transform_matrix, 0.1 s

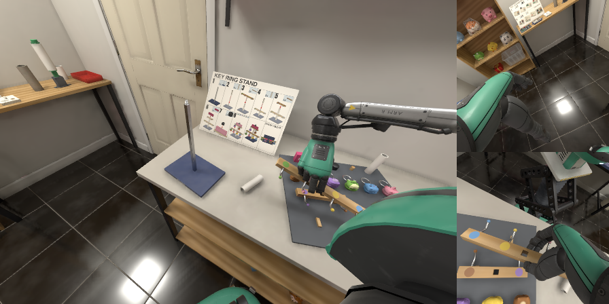R 269 -417 923, -7 -28 -96, -56 81 -20, 20, tips 15 29 124, 23 64 125, 6 64 125, -10 43 56, -22 42 51. L 253 462 1177, 11 -17 -98, -82 -57 1, 96, tips 15 12 123, 21 -106 124, 4 -106 125, -13 -107 122, -28 -104 102. Base. Head -26 34. Camera 145 -39 1278, 65 -36 -67, -43 -90 7
right matrix: -0.826 -0.559 -0.071 0.269 -0.521 0.805 -0.284 -0.417 0.216 -0.198 -0.956 0.923; gripper: 0.020; thumb: 0.015 0.029 0.124; index: 0.023 0.064 0.125; middle: 0.006 0.064 0.125; ring: -0.010 0.043 0.056; little: -0.022 0.042 0.051
left matrix: 0.561 -0.821 0.109 0.253 -0.803 -0.571 -0.169 0.462 0.201 0.007 -0.980 1.177; gripper: 0.096; thumb: 0.015 0.012 0.123; index: 0.021 -0.106 0.124; middle: 0.004 -0.106 0.125; ring: -0.013 -0.107 0.122; little: -0.028 -0.104 0.102
base: 0.000 0.000 0.000
head: -0.453 0.595

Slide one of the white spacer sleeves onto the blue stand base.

right matrix: -0.689 -0.706 -0.160 0.212 -0.647 0.700 -0.302 -0.432 0.325 -0.104 -0.940 0.901; gripper: 0.005; thumb: 0.016 0.059 0.112; index: 0.022 0.049 0.119; middle: 0.005 0.050 0.119; ring: -0.010 0.043 0.055; little: -0.021 0.042 0.051
